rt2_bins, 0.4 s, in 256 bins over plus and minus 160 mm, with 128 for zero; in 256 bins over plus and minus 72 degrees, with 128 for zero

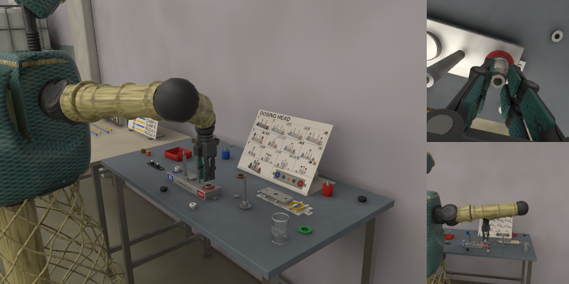R 494 -425 92, -1 0 -100, -7 -100 0, 20. Base. Camera -376 -1515 668, 61 73 -30, 76 -65 -4

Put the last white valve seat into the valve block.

0 128 128 123 127 128 128 215 128 128 128
